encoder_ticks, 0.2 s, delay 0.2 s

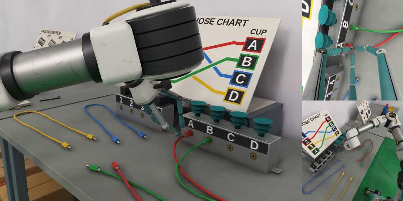R joints 126 53 -111 115 -116 78 85, 656 -252 882, 59 -22 -77, -73 27 -63, 18, tips 0 -15 199, 14 8 199, -13 8 200. Torso joints 202. Base. Camera -21 -803 1230, 69 67 -29, 70 -71 1
3485,2650,788,3355,724,2938,3019,18,0,-15,199,14,8,199,-13,8,200,202,0,0,2048

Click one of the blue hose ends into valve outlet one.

3477,2392,827,3193,833,3173,3340,19,0,-15,199,13,8,200,-13,8,199,201,0,0,2048
